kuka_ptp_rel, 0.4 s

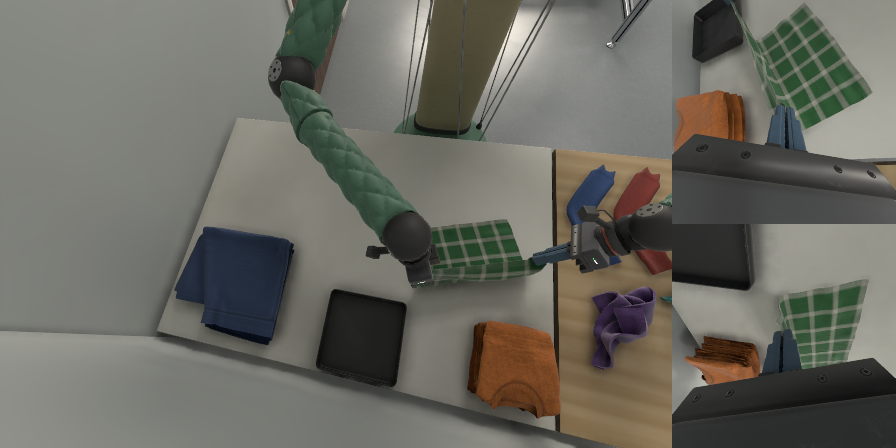R joints 49 26 -56 84 60 -84 -64, 858 -66 124, 6 26 -97, -94 -31 -14, 2. L joints 79 51 -111 99 110 -25 88, 777 188 119, 21 -64 -74, -82 29 -49, 2. Torso joints 858. Base. Camera 1038 -136 881, -32 -19 -93, -21 97 -13

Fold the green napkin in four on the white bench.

R: PTP_REL {A1 -4.37, A2 4.29, A3 0.33, A4 8.66, A5 -5.76, A6 6.46, A7 2.72}
R: GRIP(0.1)
L: PTP_REL {A1 -0.45, A2 0.91, A3 -0.98, A4 3.08, A5 -3.28, A6 2.22, A7 -5.84}
L: GRIP(0.2)
